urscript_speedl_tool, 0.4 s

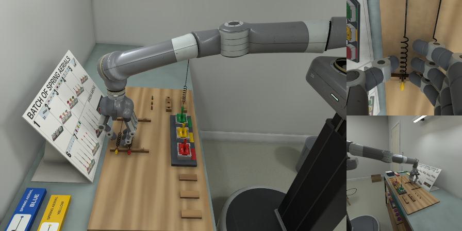R -149 660 730, 0 100 0, 100 0 3, 18, tips 0 -21 175, 30 21 177, 0 21 177, -30 20 178. Base. Camera 708, 5 60 80, 100 -8 0

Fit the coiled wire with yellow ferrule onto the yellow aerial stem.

speedl(in_tool([-0.001, 0.000, 0.025, 0.00, 0.00, 0.00]), a=5)
rq_move(220)
set_thumb([0.000, -0.006, 0.001])
set_index([0.000, 0.000, 0.000])
set_middle([0.000, 0.000, 0.000])
set_ring([0.000, 0.000, 0.000])
set_base([0.000, 0.000, 0.000])
